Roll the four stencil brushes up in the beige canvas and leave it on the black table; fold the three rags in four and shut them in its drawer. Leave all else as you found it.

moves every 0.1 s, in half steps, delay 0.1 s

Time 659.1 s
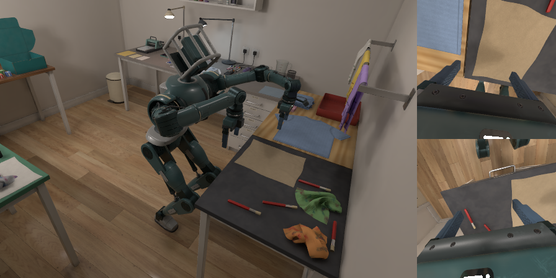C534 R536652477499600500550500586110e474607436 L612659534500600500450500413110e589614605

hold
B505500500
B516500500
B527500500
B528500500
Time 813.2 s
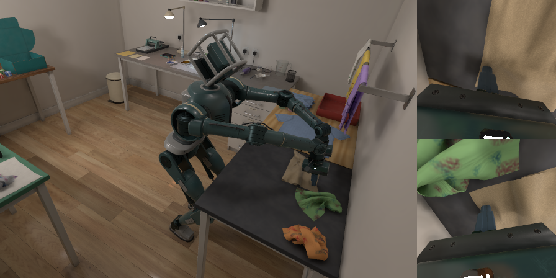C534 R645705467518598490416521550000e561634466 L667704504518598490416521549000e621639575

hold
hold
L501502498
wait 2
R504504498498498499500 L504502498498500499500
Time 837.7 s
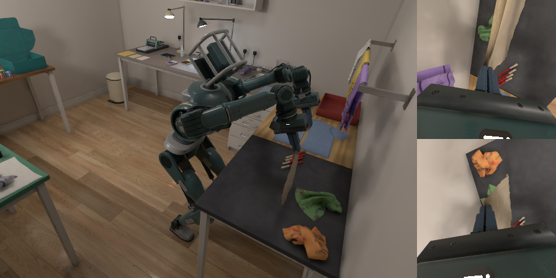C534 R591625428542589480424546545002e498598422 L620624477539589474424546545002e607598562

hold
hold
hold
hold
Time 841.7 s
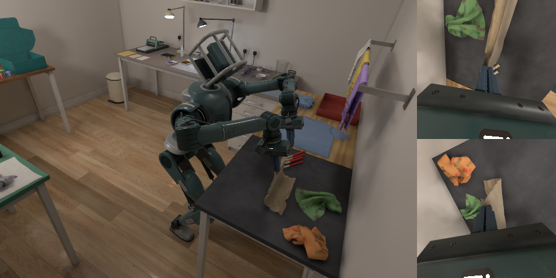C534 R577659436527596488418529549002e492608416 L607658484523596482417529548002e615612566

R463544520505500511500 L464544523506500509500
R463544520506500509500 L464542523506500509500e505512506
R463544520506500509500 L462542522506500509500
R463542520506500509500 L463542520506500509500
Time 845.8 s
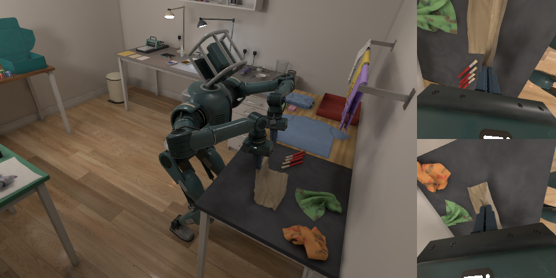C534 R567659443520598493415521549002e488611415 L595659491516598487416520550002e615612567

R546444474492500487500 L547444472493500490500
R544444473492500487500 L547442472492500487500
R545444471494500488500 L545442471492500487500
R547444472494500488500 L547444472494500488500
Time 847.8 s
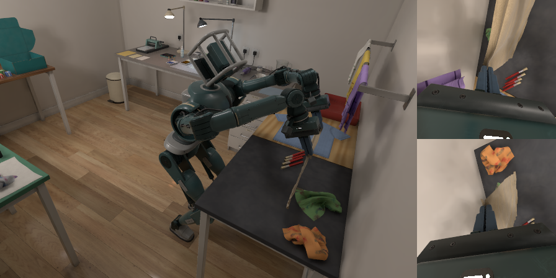C534 R600624423545587478425550544002e505600422 L629624471542587472425550544002e606601557

hold
hold
hold
hold
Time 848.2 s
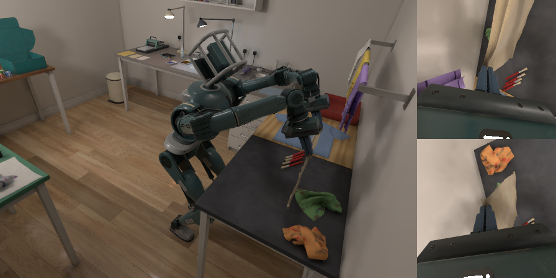C534 R600624423545587478425550544002e505600422 L629624471541587472425550544002e606601557

hold
hold
hold
hold
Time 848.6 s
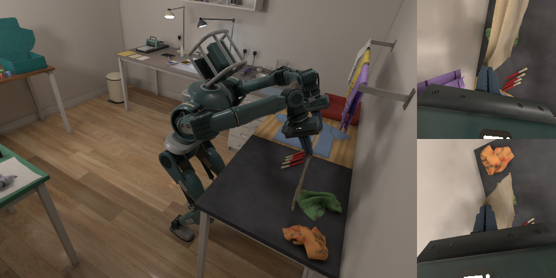C534 R600624423545587478425550544002e505600422 L629624471541587472425550544002e606601557

hold
hold
hold
hold
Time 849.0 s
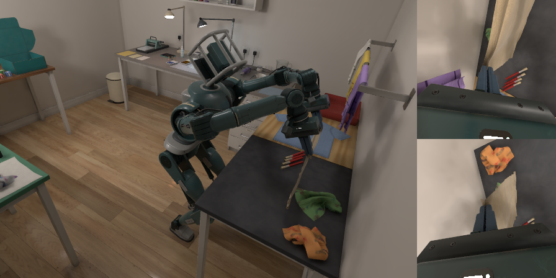C534 R600624423545587478425550544002e505600422 L629624471541587472425550544002e606601557

hold
hold
hold
hold
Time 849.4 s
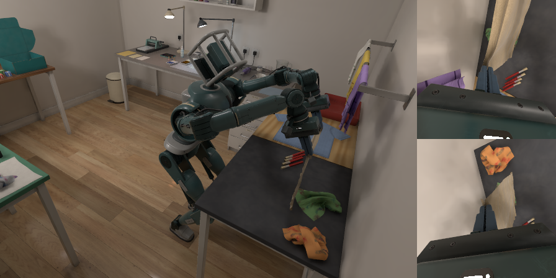C534 R600624423545587478425550544002e505600422 L629624471541587472425550544002e606601557

hold
hold
hold
hold
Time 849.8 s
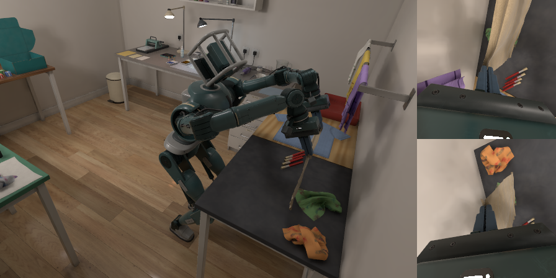C534 R600624423545587478425550544002e505600422 L629624471542587472425550544002e606601557

hold
hold
hold
hold
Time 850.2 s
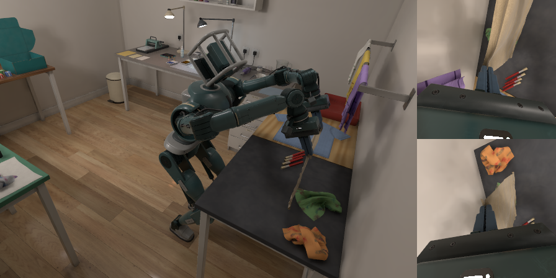C534 R600624423545587478425550544002e505600422 L629624471542587472425550544002e606601557

hold
hold
hold
hold
B497496500
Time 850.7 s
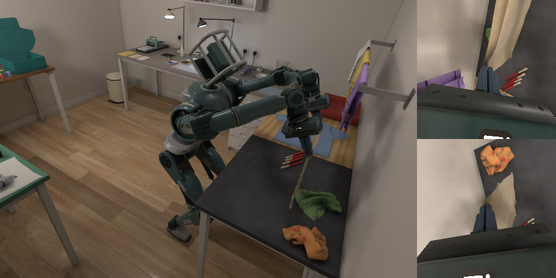C534 R600624423545587478425550544002e505600422 L629624471541587472425550544002e606601557

B491489500
B483481500
B478475500
B476472501
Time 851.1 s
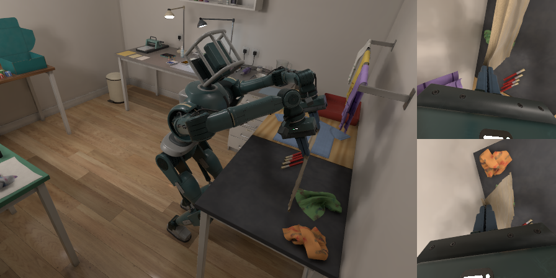C534 R593625420545587478425550544002e496600419 L622624469541587472425550544002e597601554

B477472501
B480477500
B487485500
B494493500
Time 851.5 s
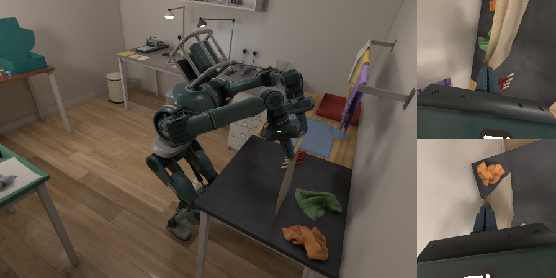C534 R578624415545587478425550544002e484600415 L607623463542586472426550544002e584601550

hold
hold
hold
hold
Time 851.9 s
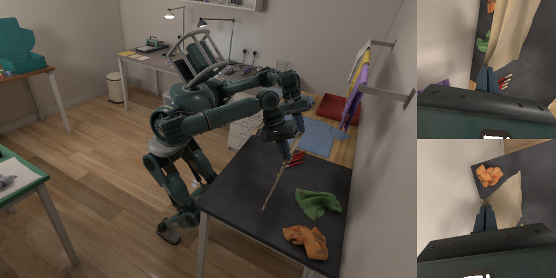C534 R579624415545587478425550543002e483600415 L607624464542587472425550544002e584601550

hold
hold
hold
hold
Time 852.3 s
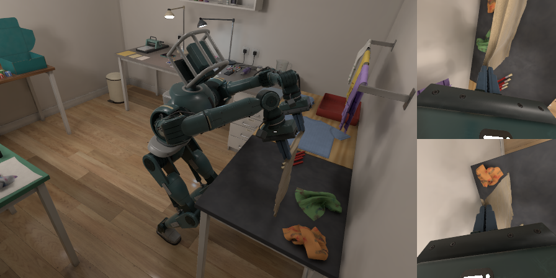C534 R579624415545587478425550544002e483600415 L607624463542587472425550544002e584601550

hold
hold
hold
hold
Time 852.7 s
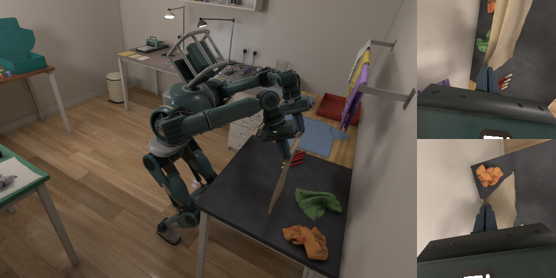C534 R578624415545587478425550544002e483600415 L607624463542587472425550544002e584601550

hold
hold
hold
R489500515500500503500 L489500515500500503500
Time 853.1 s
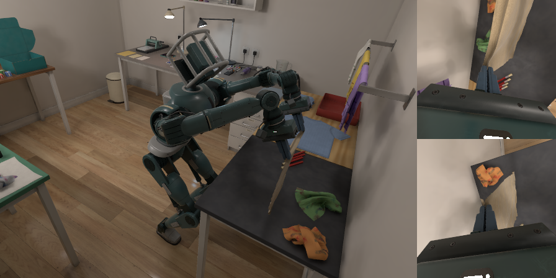C534 R578624415545587478425550544002e483600415 L607624463542587472425550544002e584601550

R477500532504500505500 L477500532504500505500
R466498547504500508500 L468498548504500508500
R459500554506500509500 L460500555506500509500
R455502556507500510500 L456502557507500510500
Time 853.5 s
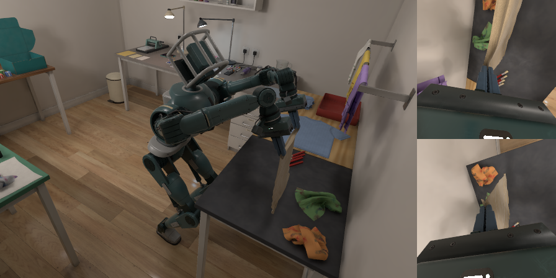C534 R573624423541589480423546545002e481599415 L602624471538589474423546545002e587600557

R453500555506500512500 L455500556507500510500
R453500555506500512500 L453500555506500512500e505492538
R452502557506500512500 L452502557506500512500
R449500554507500510500 L450502555507500510500
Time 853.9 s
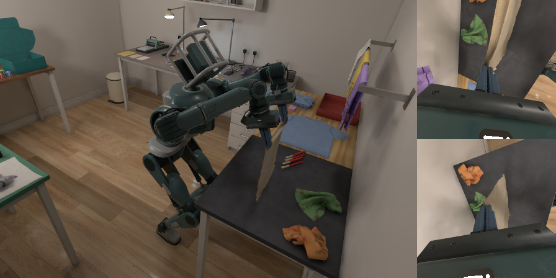C534 R561624437533593485419536547002e478597416 L590624485529593478420537547002e588599565

R448502551507500510500e482486504 L450500553509500511500e498484533
R448502551506500512500 L448502551509500511500e492476536
R447502553506500512500 L448502551506500512500e494484535
R447502550506500512500 L448504551506498512500e499494529
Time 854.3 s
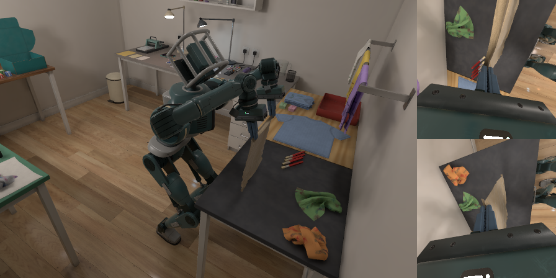C534 R551625447526596488417529549002e475594417 L580624495523596483418529549002e588596573

R446504547508500513500 L448504549509500511500e493486530
R445504546508500513500 L446504547509500511500e487478532
R443506545506500512500e476482510 L445506546508500513500e490484527
R446510537506500512500e471484509 L448510539506500512500
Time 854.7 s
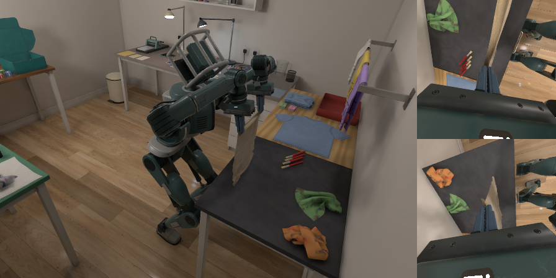C534 R539625457518598494415519550002e471592418 L568625505515598488415519550002e586593580

R453516531507500510500 L453514531506500509500
R466518520504500508500 L465518522505500506500
R476516512504500505500 L478518514504500505500
R488510506 L490510507
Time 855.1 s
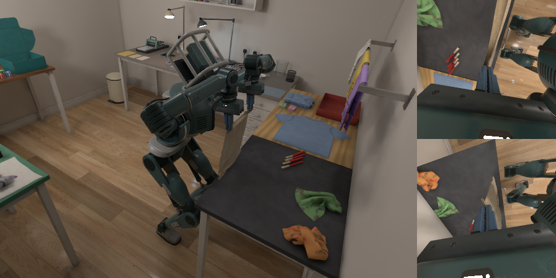C534 R530629463511599497414511550002e467592418 L559628511508599491414512550002e586593581

hold
hold
R500500500
hold
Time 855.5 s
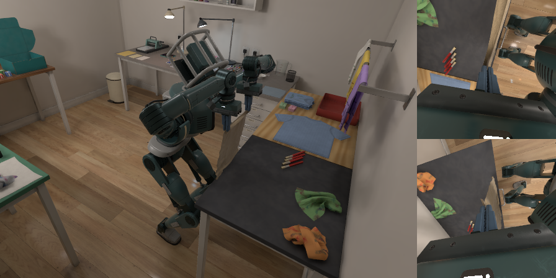C534 R529629464511599498414510551002e467592417 L558629512507599491414511550002e586593581

hold
hold
hold
hold
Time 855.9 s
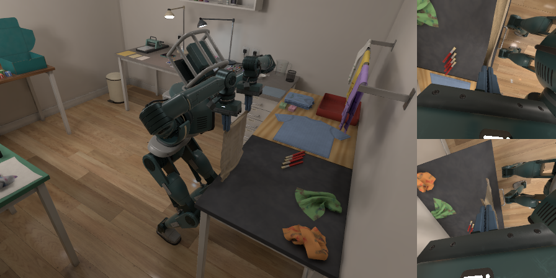C534 R529629464511599498414510551002e467592417 L558629512507599491414511550002e586593581

hold
hold
hold
hold
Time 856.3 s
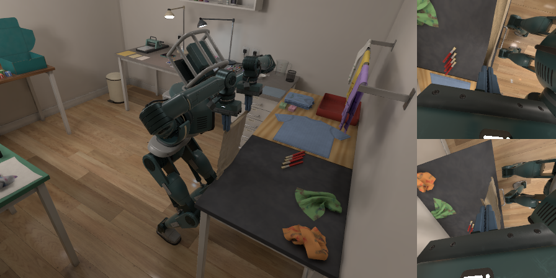C534 R529629464511599498414510551002e467592417 L558629512507599491414511550002e586593581

hold
hold
R507512497 L507514497
R515526493497498500500 L512528494
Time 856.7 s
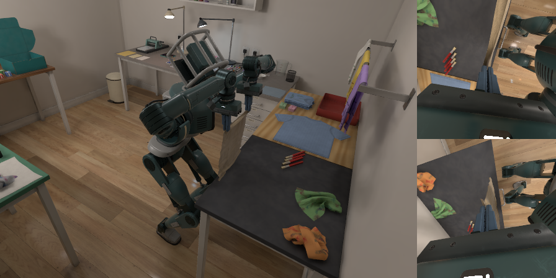C534 R529630464511599498414510551002e468592417 L558629512508599491414511550002e587594581

R521538488 L520538490502500501500
R526544484 L527542487
R531544481 L530542482
R534540480 L534540480e511518495
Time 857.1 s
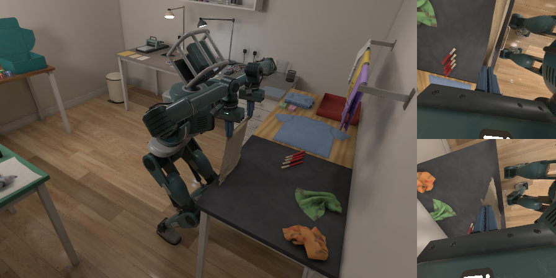C534 R535639461511599497414511550002e471596415 L564639509507599492414510550002e590599580

R535538478 L535538478
R535536478 L535536478
R538536478 L535536478
R538536478 L537538480
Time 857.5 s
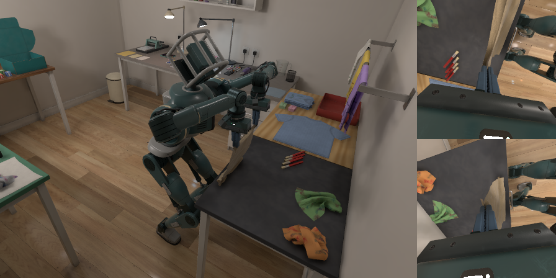C534 R542647457511599497414511549002e476599414 L571646504507599492414510550002e592603578

R535538478 L537538480
R535538478e520508500 L534538480
R535538478 L534538480499500502500
R534538480502502501500 L534538480500500503500
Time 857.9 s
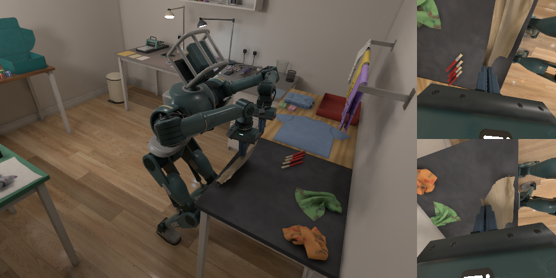C534 R550655452511599497414511549002e481601413 L579655500507599492414510550002e595609576

R534540480 L535538478
R535538478 L532538479e505516486
R535538478500500500500 L534538480e505518486
R534538480 L534538480500500500500e505520486
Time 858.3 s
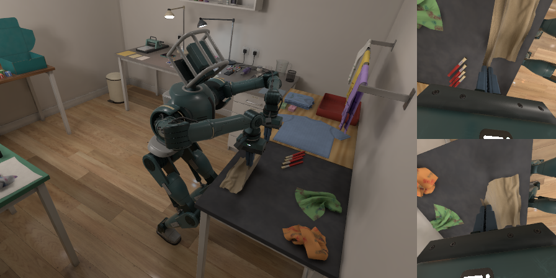C534 R557664447510600498414509550002e486605413 L586663496506600493414509550002e596613573

R534538480500500503500 L534540480500500503500e504520484
R534538480 L535538478
R535538478 L534538480
R535540478 L532538479500500500500
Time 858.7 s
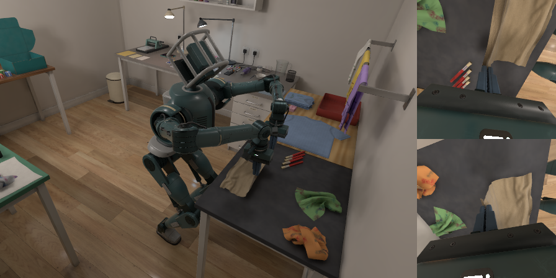C534 R565672443508600498414508550002e493609413 L594672491505600493414508551002e597618569

R534540480 L532538479
R534538480502500501500 L535540478502500501500
R534538480 L537540480
R537538480 L534538480500500503500
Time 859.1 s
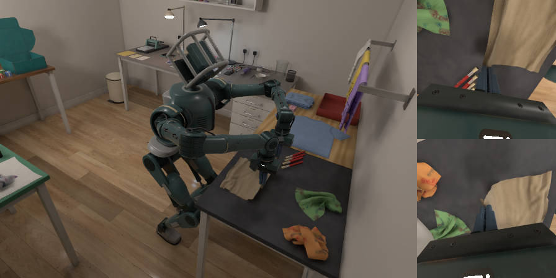C534 R572681439507600499414507550002e499614414 L602681487504600494414507551002e597624564

R537538480500500500500 L534538480
R534538480500500503500 L534538477
R534538480 L534538477502500501500
R534538480502500501500 L534538480500500503500e495520467
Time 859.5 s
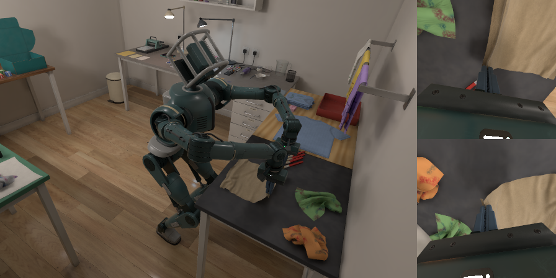C534 R581691434506600500414505550002e506620417 L610690482503600495414505551002e597629558

R535538478502500501500 L534538480500500503500
R534538480500500503500 L534536480
R531534481 L531536481
R529530484 L530532482500498500500
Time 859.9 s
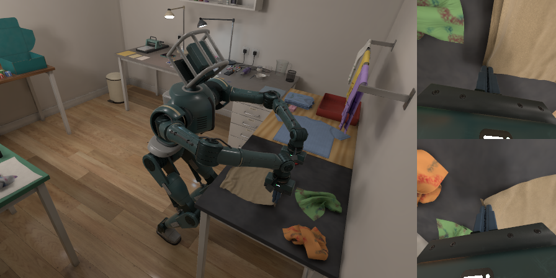C534 R588698430504600501413503550002e513626420 L617698478501600496414503551002e595634551

R522524486 L522524486
R516516492 L514516491500500500500
R508508496 L506508495
hold
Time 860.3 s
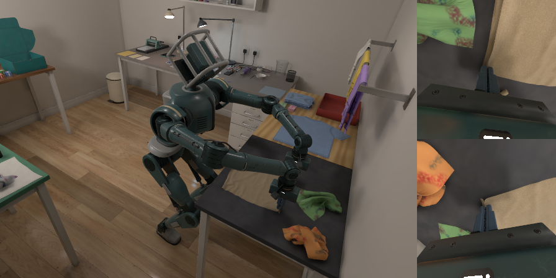C534 R592703427504600501413504550002e517630423 L621702476501600496414503550002e593638547

L500500500
hold
L502500501500500500512
hold
L500498500
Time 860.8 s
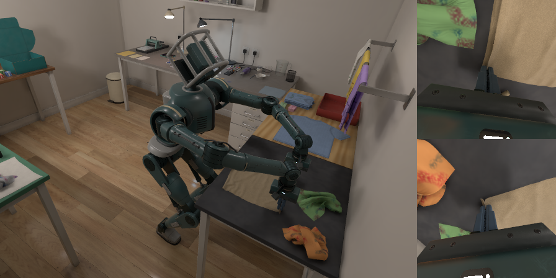C534 R592703427504600500413504550002e517630423 L621703476501600496414503550014e593638547

hold
L498498499500500500512
hold
L500496500500500500506
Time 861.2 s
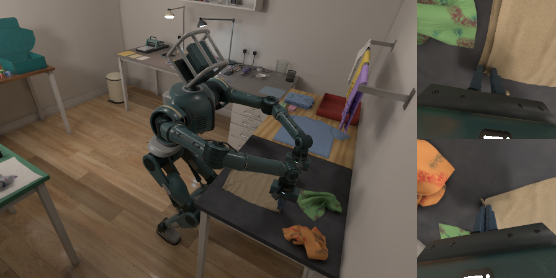C534 R592703427504600500413504550002e517630423 L621702475501600496414503550026e593637547

L502488501
L502478504
L505464511
L510456517
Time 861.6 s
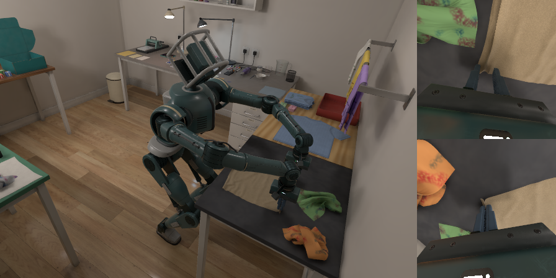C534 R592703427505600500413504550002e517630423 L622697476501600496414503550028e594635549

L508470513
L502490504
hold
hold
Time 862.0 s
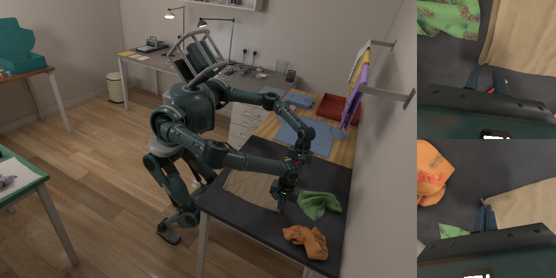C534 R592703427504600500413504550002e517630423 L622694478501600496414503550028e595633550

L510492520502506501500e504488515
L520484541503512500500
L530478561503516500500
L537478571504518501500
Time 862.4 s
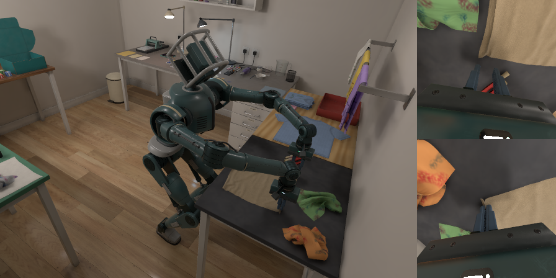C534 R592703427505600500413504550002e517630423 L626691486501600497418502557028e597631557

L541482576504520501500
L543488578504522501500
L546494577503522500500e507492555
L546500577502522501500e507494549
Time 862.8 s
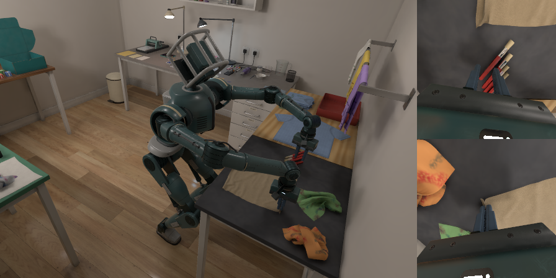C534 R592703427504600500413504550002e517630423 L637688505500600500430501571028e599630569

L545504574502522501500
L545508574500520500500
L547512575500520500500
L546516573500522500500
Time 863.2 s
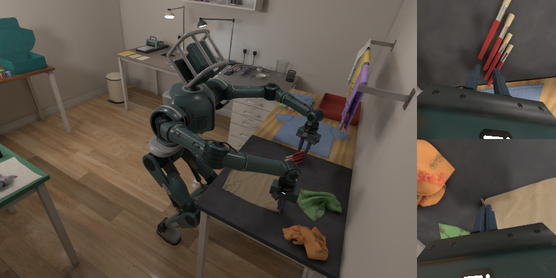C534 R592703427505600500413504550002e517630423 L647690522500600500442500581028e600631579

L540522564500522500500
L533530553500518500500e499508522
L522532535501512498500e501510513
L512528518501506498500e501512506
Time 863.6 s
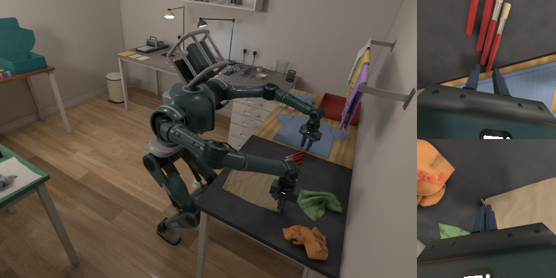C534 R592703427504600500413504550002e517630423 L653695532500600500451500587028e600634584

L505518506
L502508501
hold
hold
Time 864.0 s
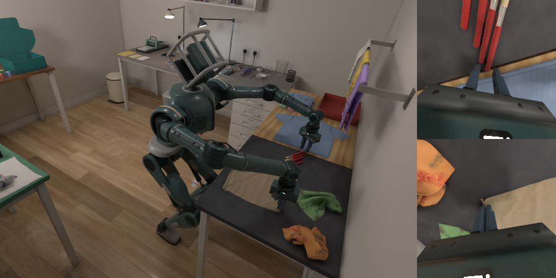C534 R592703427504600500413504550002e517630423 L653698532500600500452500588028e600635585

L500500500500500500496
L500504503
L504506505500498500500
L504508505499496502500
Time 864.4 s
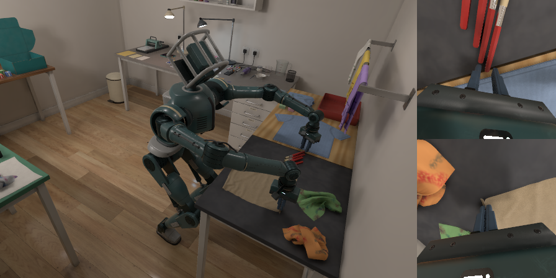C534 R592703427505600500413504550002e517630423 L654698533500600500452500588024e600635585

L504508505
L503510507500498500500
L503510507
L503510507500498500500
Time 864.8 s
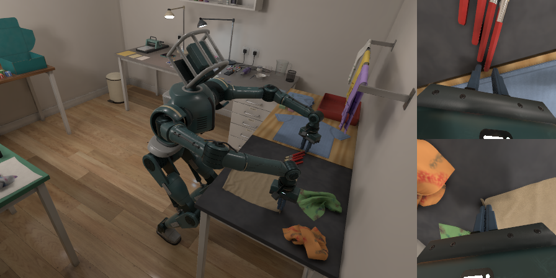C534 R592703427505600500413504550002e517630423 L654700534500600500450500587024e600636585

L502510504
L502510501
L500510500
L500510500
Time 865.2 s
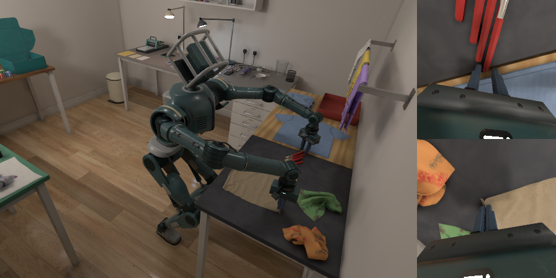C534 R592703427504600500413504550002e517630423 L654703535500600500450500586024e600637585

L500508500
hold
L500502500
L500504500
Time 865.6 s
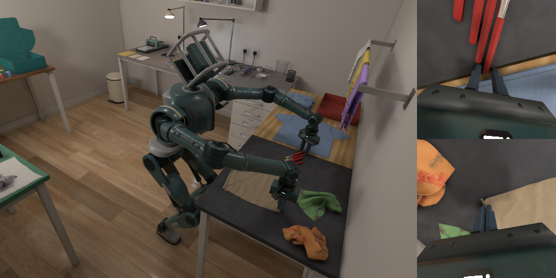C534 R592703427505600500413504550002e517630423 L655704535500600500450500586024e600638585

L500504500
L500504500
L500504500
L500504500
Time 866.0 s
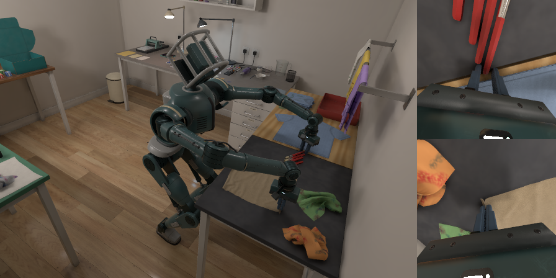C534 R592703427505600500413504550002e517630423 L654705535500600500450500586024e600638585

L500504500
L500506500
L500500500
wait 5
L500500500500500500476
hold
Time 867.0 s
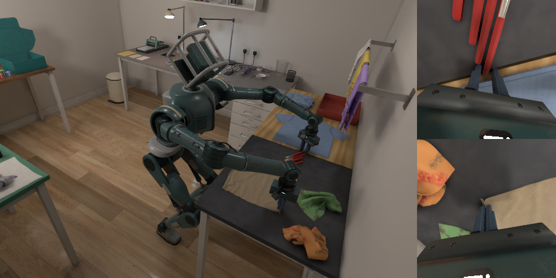C534 R592703427504600500413504550002e517630423 L654705535500600500450500586018e600638585

hold
hold
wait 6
L500478500
L495458496500498500500
